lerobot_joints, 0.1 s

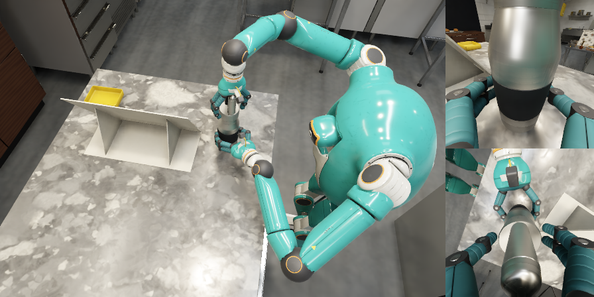R joints 111 34 -69 75 -76 101 -143, 477 -1 1129, 1 1 -100, 86 51 2, 74, tips 0 -47 145, 12 45 146, -12 45 146. L joints 46 51 -49 123 -155 30 -52, 479 -1 994, 59 -76 -26, -79 -61 -1, 71, tips 0 47 145, 12 -42 147, -12 -41 146. Torso joints 482. Base. Camera 409 697 1912, 7 -56 -82, -99 -16 2
{"right_j1.pos": 111.1, "right_j2.pos": 33.8, "right_j3.pos": -68.5, "right_j4.pos": 75.2, "right_j5.pos": -76.4, "right_j6.pos": 100.9, "right_j7.pos": -143.4, "right_grip.pos": 59, "right_thumb_x.pos": 0.0, "right_thumb_y.pos": -46.7, "right_thumb_z.pos": 145.0, "right_index_x.pos": 11.5, "right_index_y.pos": 44.6, "right_index_z.pos": 146.4, "right_middle_x.pos": -11.5, "right_middle_y.pos": 45.1, "right_middle_z.pos": 146.4, "left_j1.pos": 45.5, "left_j2.pos": 50.6, "left_j3.pos": -49.0, "left_j4.pos": 122.9, "left_j5.pos": -155.3, "left_j6.pos": 29.9, "left_j7.pos": -52.4, "left_grip.pos": 56, "left_thumb_x.pos": 0.0, "left_thumb_y.pos": 46.6, "left_thumb_z.pos": 144.8, "left_index_x.pos": 11.5, "left_index_y.pos": -41.5, "left_index_z.pos": 146.6, "left_middle_x.pos": -11.5, "left_middle_y.pos": -41.4, "left_middle_z.pos": 146.3, "t1.pos": 482.0, "forward.pos": 0.0, "left.pos": 0.0, "turn_left.pos": 0.0}

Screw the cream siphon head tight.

{"right_j1.pos": 110.6, "right_j2.pos": 33.9, "right_j3.pos": -68.7, "right_j4.pos": 75.8, "right_j5.pos": -76.6, "right_j6.pos": 100.5, "right_j7.pos": -143.1, "right_grip.pos": 53, "right_thumb_x.pos": 0.0, "right_thumb_y.pos": -41.9, "right_thumb_z.pos": 145.0, "right_index_x.pos": 11.5, "right_index_y.pos": 39.7, "right_index_z.pos": 146.4, "right_middle_x.pos": -11.5, "right_middle_y.pos": 40.1, "right_middle_z.pos": 146.4, "left_j1.pos": 45.4, "left_j2.pos": 50.5, "left_j3.pos": -48.9, "left_j4.pos": 123.0, "left_j5.pos": -155.5, "left_j6.pos": 29.8, "left_j7.pos": -52.4, "left_grip.pos": 44, "left_thumb_x.pos": 0.0, "left_thumb_y.pos": 8.9, "left_thumb_z.pos": 136.9, "left_index_x.pos": 11.5, "left_index_y.pos": -11.0, "left_index_z.pos": 139.6, "left_middle_x.pos": -11.5, "left_middle_y.pos": -9.8, "left_middle_z.pos": 140.2, "t1.pos": 482.0, "forward.pos": -0.2, "left.pos": 0.1, "turn_left.pos": 0.0}
